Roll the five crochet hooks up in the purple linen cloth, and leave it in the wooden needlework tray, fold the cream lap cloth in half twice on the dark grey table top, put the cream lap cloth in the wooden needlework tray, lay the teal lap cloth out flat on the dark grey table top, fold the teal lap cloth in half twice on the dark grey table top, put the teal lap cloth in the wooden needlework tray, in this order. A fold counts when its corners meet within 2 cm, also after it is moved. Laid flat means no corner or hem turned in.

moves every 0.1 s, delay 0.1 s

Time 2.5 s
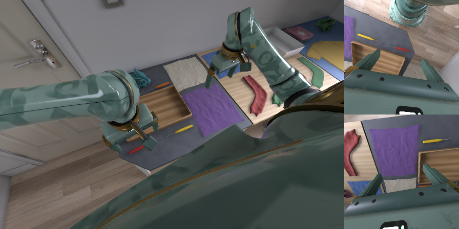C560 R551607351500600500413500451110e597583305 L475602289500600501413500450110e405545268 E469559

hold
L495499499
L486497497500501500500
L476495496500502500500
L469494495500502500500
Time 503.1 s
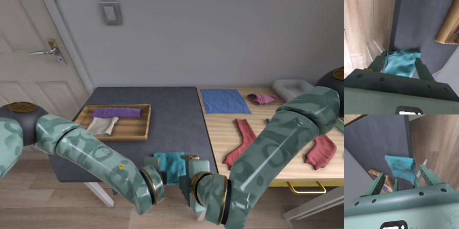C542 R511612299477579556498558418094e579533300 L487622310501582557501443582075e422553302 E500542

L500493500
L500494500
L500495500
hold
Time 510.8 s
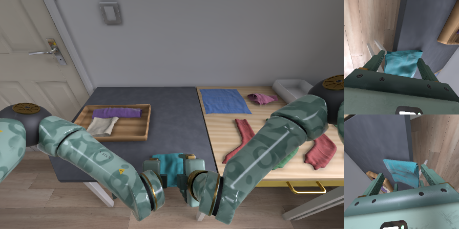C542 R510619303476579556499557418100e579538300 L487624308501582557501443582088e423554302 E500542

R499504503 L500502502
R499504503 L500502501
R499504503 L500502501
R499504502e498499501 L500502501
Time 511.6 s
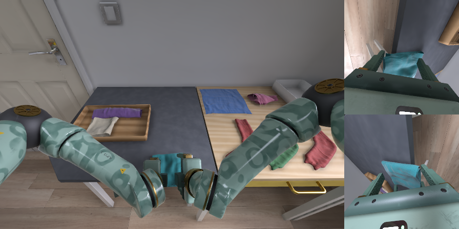C542 R509623306476579556499557418100e577540300 L487626309501582557501443582088e423555302 E500542

R498504502 L500502501
R498504502 L500502501
R499504503 L500502501
R499503502 L500502501
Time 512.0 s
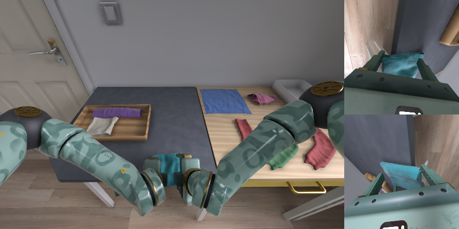C542 R508625307476579556499557418100e577542300 L487627310501582558501442582088e423556302 E500542

R499502501 L500501501
hold
hold
R500498500 L500498500
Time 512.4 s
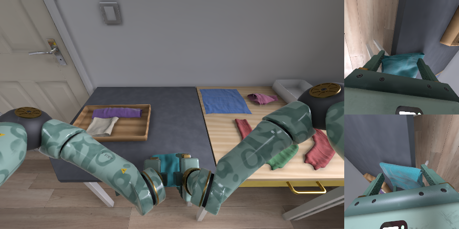C542 R508626308476579556499557418100e577542300 L487627311501582557501443582088e422556301 E500542

R500496500 L500496500
R500494500 L500494500
R501493500 L500492499
R501493500 L500492499
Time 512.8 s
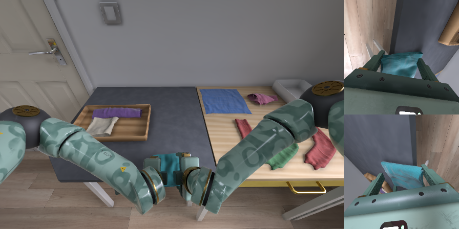C542 R508624308476579556499557418100e577541300 L487626311501582558501442582088e422555302 E500542

R500492500 L500492500
R500492500 L500492500
R500493500 L500491500
R500493500 L500491500
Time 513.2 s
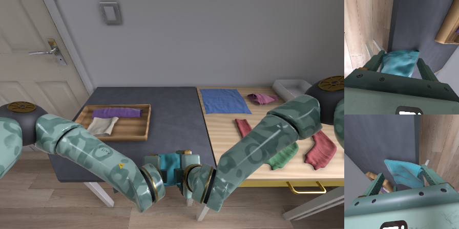C542 R508621308476579556499557418100e578539300 L487622311501582557501442582088e422553302 E500542

R500492500 L500492500
R500492500 L500492500
R500493500 L500492500
R500495499 L500493500
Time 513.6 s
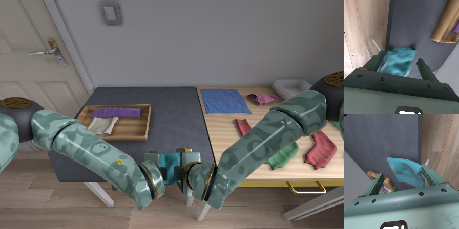C542 R508618309476579556499558418100e578536300 L487619311501582558501442582088e422550302 E500542

R500496500 L500495500
R500497500
hold
hold
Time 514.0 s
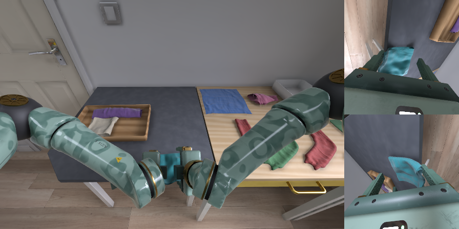C542 R508616308476579556499557418100e579535300 L487617311501582558501442582088e421549302 E500542

R500502496500501500488 L500501496500500500490
R500504493500501500476 L500503493500500500479
R500505492 L500504493
R500504493500499500488 L500503494500500500490
R500504494e496501501 L500503495
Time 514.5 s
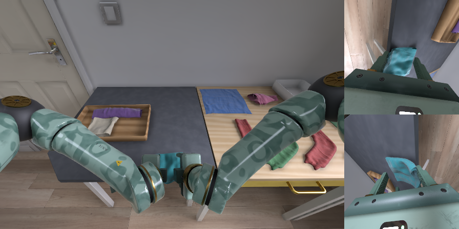C542 R508618306477579556498557418076e578537300 L487618309501582558501442582067e422550302 E500542

R500504494500500500488e495501501 L500503495500500501490e504499501
R499503494e496504501 L500503494e504499501
R500503493500500500488 L500503495500500500489e502501500
R500504493 L500504495
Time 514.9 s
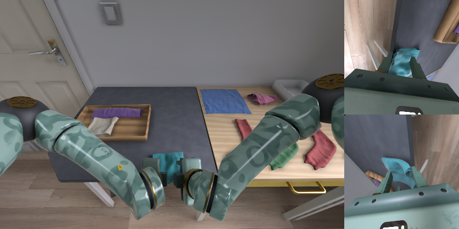C542 R508620304477579556499557418052e576538301 L487620307500582558502442582047e424550303 E500542

R500504494500500500488 L500503495500500500490
R500504494 L500502494
R500503494500500500488 L500502495500500500490
R500503495 L500503495
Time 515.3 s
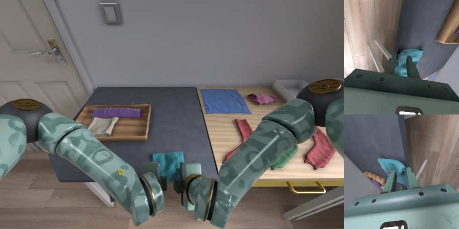C542 R508622301476579556499557418028e575541301 L487622305501582557501443582026e425551303 E500542

R500503496500500500492 L500502495500500500484
R500502496500500500492 L500502495
R500502495500500500495 L500503496
hold
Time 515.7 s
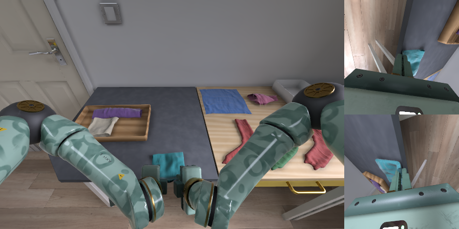C542 R508623300476579556499557418006e574543301 L487623303501582557501443582003e426553303 E500542

hold
hold
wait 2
R500496500 L500496499
R499491501 L499491500
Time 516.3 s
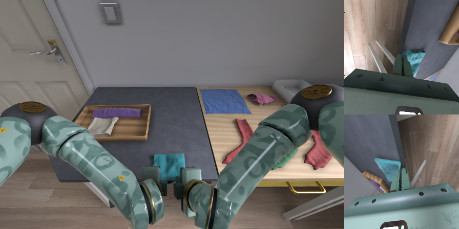C542 R508623299476580556499557418003e574543301 L487623303501582557502443582003e426553303 E500542

R499487502 L499487501
R498484502 L500484502
R498482503 L500482503
R499481504 L500481504
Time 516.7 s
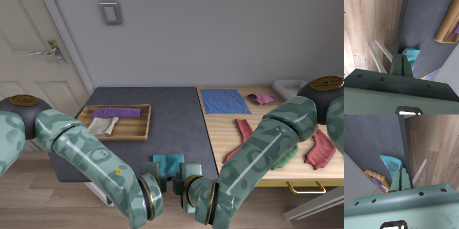C542 R507617300476580556499557418003e575539301 L487617303501582557502443582003e425549303 E500542

R499480506e501478498 L500480505
R499479507e501477497 L499479506
R498479507e505479497 L499479507
R498478508e504481495 L499479508
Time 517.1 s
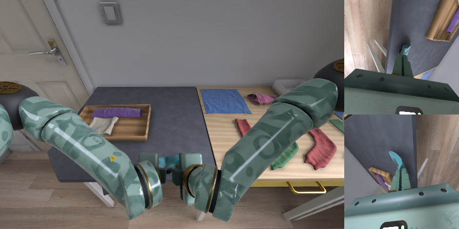C542 R507609303476579556499557418003e576530300 L486608306501582557501443582003e423542303 E500542

R498479509e505481495 L498479510499500500500
R496479510499500500500e506483495 L496479511
R495479512498500499500 L494480512499500499500
R494480513 L494480513
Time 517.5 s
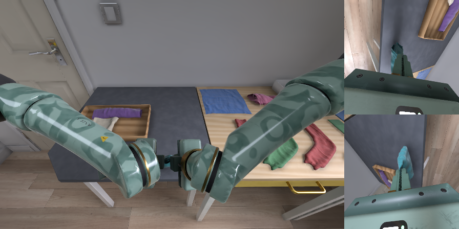C542 R505599308477581555499556417003e578520297 L485598311501583556501444583003e417534301 E500542

R493480514499500500500 L493481513499500500500
R492482514498500501500 L493482514498500500500
R490486515 L491486516
R488489516499500500500 L488489517499500500500
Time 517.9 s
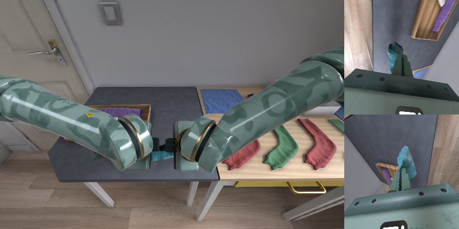C542 R502592313477582553499554416003e579516296 L482592316501584554501446584003e412531299 E500542

R486492517499500499500 L486492517499500500500
R485493517498500500500 L485494517498500500500
R485494518498500500500 L484495518
R485495518498500500500 L485495518499500500500
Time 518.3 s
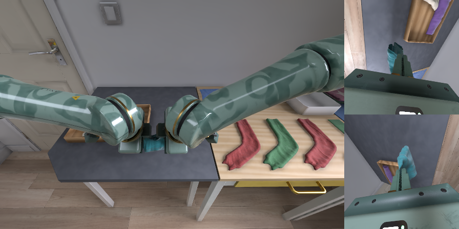C542 R496589321477583551499552415003e576515296 L476589324501586552501448586003e404531296 E500542

R485495518 L485495518499500500500
R484496518499500501500 L484496518498500500500
R485497518499500500500 L484498518
R485499518499500500500 L485499519
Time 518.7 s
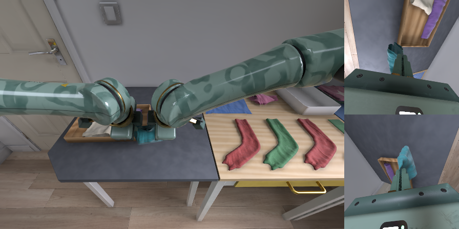C542 R490587329477584549499550413003e571516298 L469587332501587549501451587003e398532293 E500542

R484500518499500500500 L485500519500500500500
R485500518 L485500518499500500500
R485500518499500500500 L484500518
R485500518 L484500519
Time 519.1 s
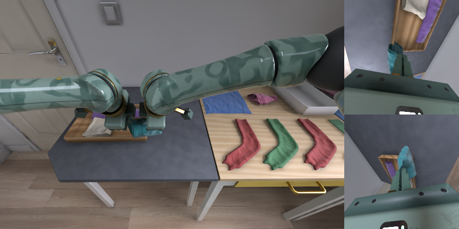C542 R483587338477585547499548413003e564519299 L463587341501588548501452588003e394535290 E500542

R485500518499500501500 L485501519499500500500
R484500518 L485500518
R484500519499500500500 L485500518
R485501518 L484500518500500500500
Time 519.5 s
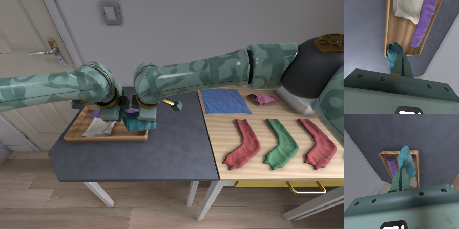C542 R476588346477586546499547412003e557523300 L456588349501588547501453588003e392537289 E500542

R485501518 L484501519
R485500518500500501500 L484500519499500500500
R485500518499500500500 L485500518
R487501516 L486501517
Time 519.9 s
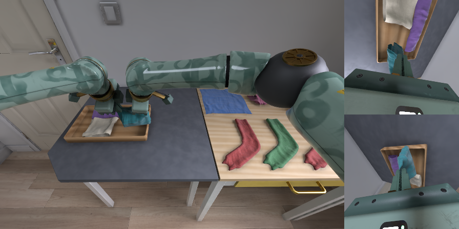C542 R470588355477586545499546411003e549528300 L449588358501589546501454589003e391538288 E500542

R489502514 L488503515
R491504512 L491503512
R492505511 L493504510
R494505509 L494505509
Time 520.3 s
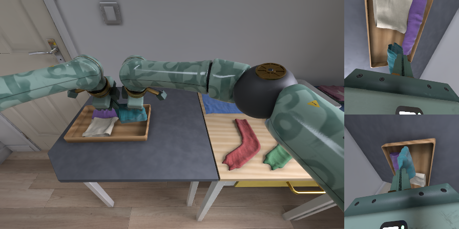C542 R465590361477587544499545411003e540533299 L445590364501589546502454589003e391540288 E500542

R495504507 L495504508
R496503505 L497502506
L499501503
hold
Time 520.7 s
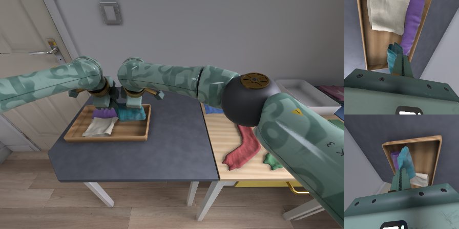C542 R463592364477586545499546411003e535536298 L443592368501589546501454589003e392541289 E500542

hold
R501499500499500500500
L500499499499500500500
hold
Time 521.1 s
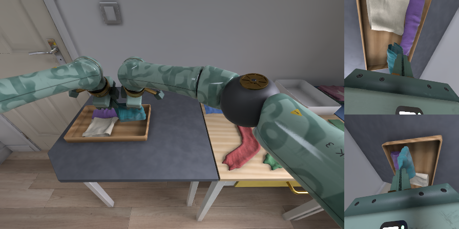C542 R463592365477587544499545411003e534536298 L443592368501589546501454589003e392542289 E500542

L500499499
hold
R500500500501500500500 L500500500501500500500
R499501503502500500500 L500501502502500500500
R499502506503500500500 L499503505503500500500
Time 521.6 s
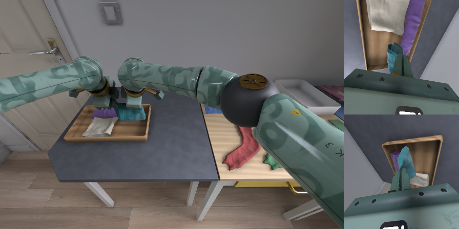C542 R463592365477586545499546411003e534537298 L443592368501589546502454589003e392542289 E500542

R498503508504500500500 L498504508505500500500
R499503510505500500500 L498505509506500500500
R498504510506500501500 L498506509506500500500
R498505510506500501500 L499507508506500500500
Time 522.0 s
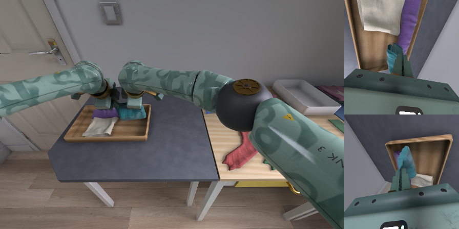C542 R463594369477583550499551414003e532539297 L442594371501586552501448586003e392544289 E500542

R499507508505500500500 L500508505505500500500
R500508505504500500500 L500509502503500500500
R500509502 L500510499502500500500
R500510499501500500500 L500509497
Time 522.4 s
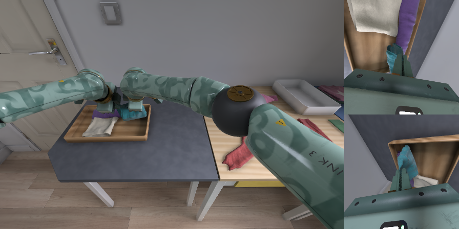C542 R462597372476580555499557418003e531541297 L442598374501582557501443582003e392547289 E500542

R500510496 L500510494
R500510493e502500501 L500509493499500500500
R500509492499500500500e501499501 L500508492498499500500
R500508491498500500500 L500508490498499500500
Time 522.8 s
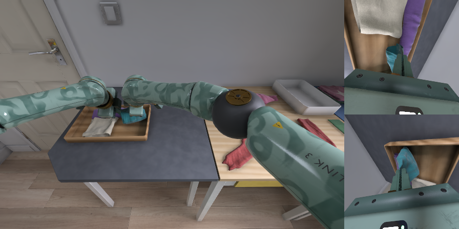C542 R462602370476580556499557418003e531543297 L442603371501583556501444583003e391549288 E500542

R501509491497500500500 L500509490498500500500
R500509491497500500500 L500508491497500500500
R500508490497500500500 L501508491497500500500
R500508490 L500508490498500500500
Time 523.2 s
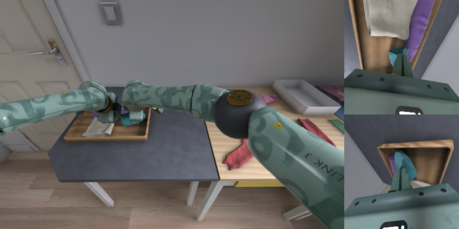C542 R462606366476582553499554416003e532544297 L442606368501585553501447585003e390550287 E500542

R500509490498500500500 L500508490498500500500
R500509490497500500500 L500508490498500500500
R500509490 L500509490497500500500
R500509490498500500500 L500509490
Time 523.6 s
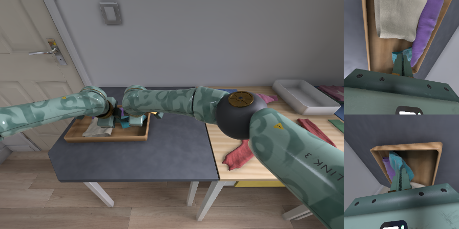C542 R462610362476584550498551414003e534545298 L442610363501586551501449586003e389551286 E500542

R500509491497500500500 L500508491498500500500
R501509491497500500500 L500508491497500500500
R501509491497500500500 L501509491497500500500
R500509491497500500500 L501509491497500500500
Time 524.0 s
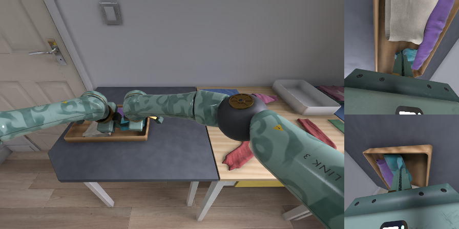C542 R462614358476585547498548412003e535546298 L441614360500588547501453588003e388553285 E500542

R500508491497500500500 L500508492497500500500
R500508492497500500500 L500507492497500500500
R500508493 L501507493498501500500
R500507494498500500500 L500506495498500500500
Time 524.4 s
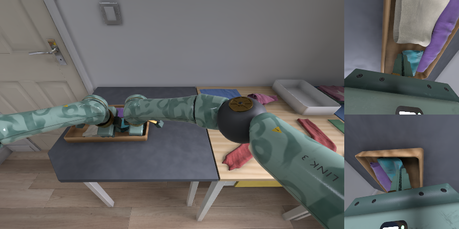C542 R462618355476587543498544410003e535548298 L441618356501590544501456590003e388554284 E500542

R500505495498500500500 L500505496498500500500
R500503497 L500504497
R500501498499500500500
L500500498
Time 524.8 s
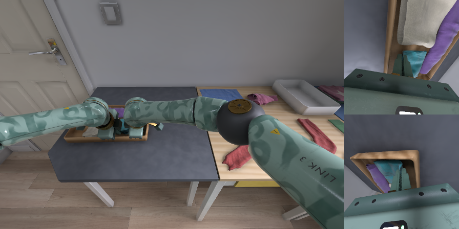C542 R462620354476588541498542409003e535549298 L441620355501591542501458591003e388554284 E500542

hold
hold
R500499500500500500511 L500499501500500500511
R500499501
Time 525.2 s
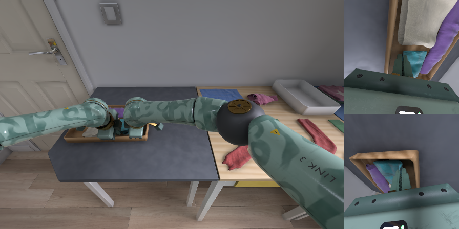C542 R462620353476588541498541409003e535550298 L441620355501591542501458591008e388555284 E500542

L501499501
hold
hold
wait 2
R501498499 L500497499
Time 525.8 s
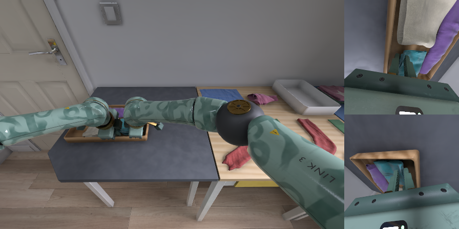C542 R462620354476588541498541409014e535550298 L441620355501591542501458591014e388555284 E500542

R501496498 L500496498
R501494498 L500494497e498494500
R501493497e503491502 L500493497
R502493497 L500493497
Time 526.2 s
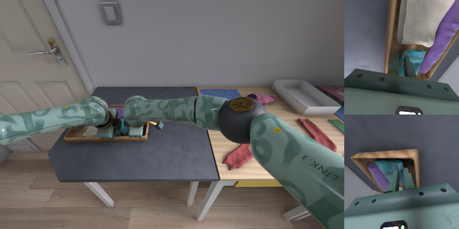C542 R462618353476588541498541409014e536547298 L441618354501591542501458591014e387552284 E500542

R503493496 L500493496
R502493496 L500492496
R502492497 L500492496
R502492497 L500492497499500500500
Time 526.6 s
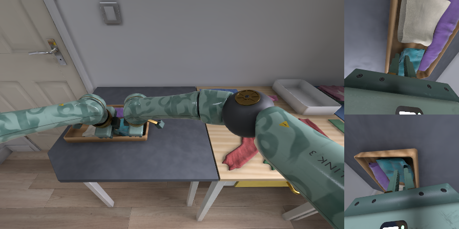C542 R463616352476588541498541409014e537545299 L441615353501591542501458591014e387551284 E500542

R502492496499500500515 L500492497499500500515
R502491497498500500500 L499491497498500500500
R502489497497499500520 L499489497496500500531
R502489497496500500500 L498488498495500500500
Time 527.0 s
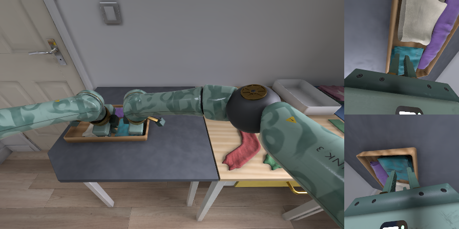C542 R464612351476589539498540408042e539542300 L441612352501592540501460592014e386550283 E500542

R502488497495500500517 L498488498495500500540
R501488498495500499500 L497488498495500500540
R501488497495500500508 L497489498495500500539
R501490497496500500500 L498490498496500500500
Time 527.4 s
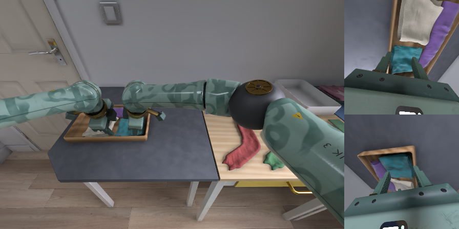C542 R464607350477592532499533406070e540540300 L440607351501595532501468595067e386546284 E500542

R502493498497500500500 L499492498497500500500
R501496499
hold
hold
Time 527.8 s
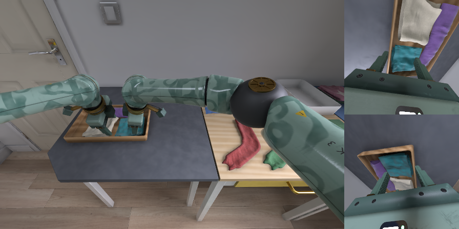C542 R465604349476593529498530404070e540539300 L439604351501596529501471596070e387545284 E500542

hold
R507499495
R515498491499500499500 L500499500500501501500
R523496488 L502499501499504501500
R526496485499500499500e528485504 L503499502499507502500
